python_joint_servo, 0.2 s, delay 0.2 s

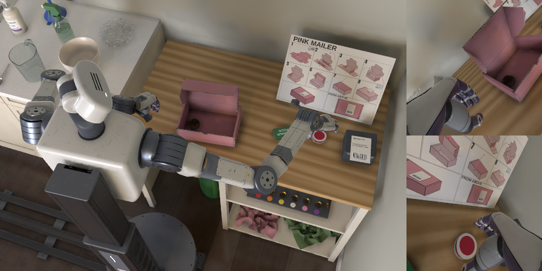R joints 14 50 2 65 30 -56 31, 519 -676 848, 0 0 -100, 70 -71 0, 96, tips 15 -9 124, 21 102 125, 4 102 125, -13 103 122, -28 100 105. L joints 60 26 -91 133 18 -94 83, 389 -6 964, 10 -3 -99, -95 31 -10, 21, tips 15 -29 124, 21 -65 125, 4 -65 126, -13 -65 121, -28 -68 109. Torso joints 769. Base. Camera -503 -559 2399, 49 19 -85, 26 -96 -7
right.servo_j([0.243, 0.877, 0.037, 1.128, 0.519, -0.975, 0.536])
right.gripper.move(0.096)
right.move_thumb(0.015, -0.009, 0.124)
right.move_index(0.021, 0.102, 0.125)
right.move_middle(0.004, 0.102, 0.125)
right.move_ring(-0.013, 0.103, 0.122)
right.move_little(-0.028, 0.100, 0.105)
left.servo_j([1.050, 0.460, -1.587, 2.326, 0.309, -1.637, 1.443])
left.gripper.move(0.021)
left.move_thumb(0.015, -0.029, 0.124)
left.move_index(0.021, -0.065, 0.125)
left.move_middle(0.004, -0.065, 0.126)
left.move_ring(-0.013, -0.065, 0.121)
left.move_little(-0.028, -0.068, 0.109)
torso.move(0.769)
base.move(0.000, 0.000, 0.000)

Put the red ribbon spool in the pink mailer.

right.servo_j([0.267, 0.844, 0.016, 1.051, 0.500, -0.912, 0.517])
right.gripper.move(0.066)
right.move_thumb(0.015, 0.007, 0.124)
right.move_index(0.021, 0.085, 0.125)
right.move_middle(0.004, 0.084, 0.125)
right.move_ring(-0.013, 0.086, 0.122)
right.move_little(-0.027, 0.082, 0.109)
left.move_thumb(0.015, -0.029, 0.125)
left.move_index(0.021, -0.065, 0.126)
